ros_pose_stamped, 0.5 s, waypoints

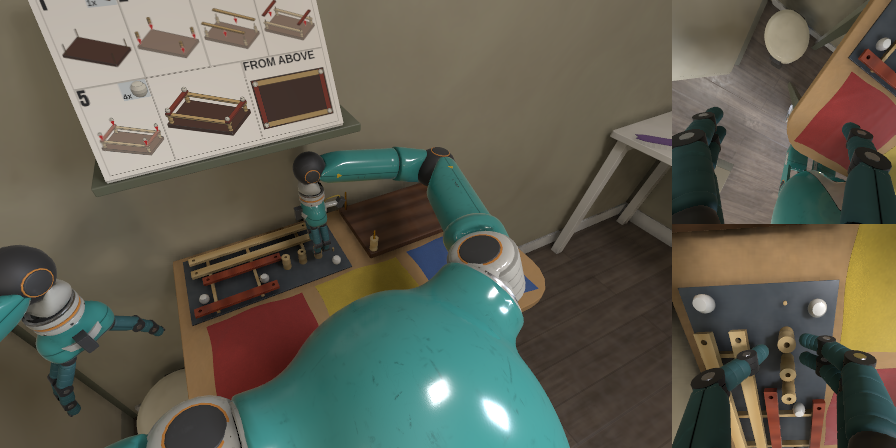R 482 -131 63, 1 1 -100, -99 16 -1, 33, tips 0 -26 146, 12 25 146, -12 25 147. L 332 329 184, 0 -1 -100, 34 -94 1, 126, tips 0 75 145, 12 -74 147, -12 -74 147. Base. Camera -74 147 719, 61 -38 -69, -55 -84 -3
right_pose: {position: {x: 0.4817, y: -0.1311, z: 0.0629}, orientation: {x: -0.650, y: 0.760, z: 0.000, w: 0.004}}
right_gripper: {position: 0.0335}
right_thumb: {thumb_x: 0.0000, thumb_y: -0.0259, thumb_z: 0.1458}
right_index: {index_x: 0.0115, index_y: 0.0246, index_z: 0.1464}
right_middle: {middle_x: -0.0115, middle_y: 0.0248, middle_z: 0.1469}
left_pose: {position: {x: 0.3315, y: 0.3294, z: 0.1839}, orientation: {x: 0.985, y: 0.173, z: 0.002, w: 0.003}}
left_gripper: {position: 0.1261}
left_thumb: {thumb_x: 0.0000, thumb_y: 0.0751, thumb_z: 0.1454}
left_index: {index_x: 0.0115, index_y: -0.0741, index_z: 0.1465}
left_middle: {middle_x: -0.0115, middle_y: -0.0741, middle_z: 0.1465}
base: {forward: 0.0000, left: 0.0000, turn_left: 0.000}

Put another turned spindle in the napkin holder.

right_pose: {position: {x: 0.4810, y: -0.1321, z: 0.0365}, orientation: {x: -0.650, y: 0.760, z: 0.000, w: 0.004}}
right_gripper: {position: 0.0340}
right_thumb: {thumb_x: 0.0000, thumb_y: -0.0260, thumb_z: 0.1457}
right_index: {index_x: 0.0115, index_y: 0.0247, index_z: 0.1464}
right_middle: {middle_x: -0.0115, middle_y: 0.0249, middle_z: 0.1468}
left_pose: {position: {x: 0.3315, y: 0.3295, z: 0.1839}, orientation: {x: 0.985, y: 0.173, z: 0.002, w: 0.003}}
base: {forward: -0.0002, left: 0.0002, turn_left: 0.000}
